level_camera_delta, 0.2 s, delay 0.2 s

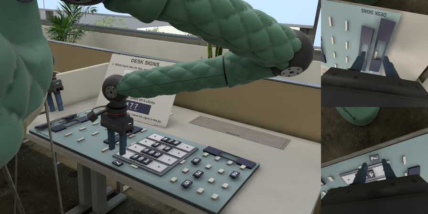R -128 487 943, 0 100 0, -75 0 66, 42. L -434 478 1284, 24 96 -17, -77 29 57, 51. Camera 560, 1 34 94, 100 -3 0

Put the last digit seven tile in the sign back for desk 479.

R500500500500500500500 L482503508499500499500
